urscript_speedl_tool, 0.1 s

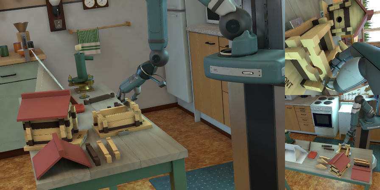R -105 451 1718, -16 82 55, -96 0 -27, 12, tips 15 33 124, 23 60 125, 7 60 125. Base. Camera 550, -3 24 97, 99 11 0

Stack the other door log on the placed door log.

speedl(in_tool([0.004, 0.003, 0.006, 0.01, -0.01, 0.06]), a=5)
rq_move(255)
set_thumb([0.000, 0.000, 0.000])
set_index([0.000, 0.000, 0.000])
set_middle([0.000, 0.000, 0.000])
set_base([0.000, 0.000, 0.00])
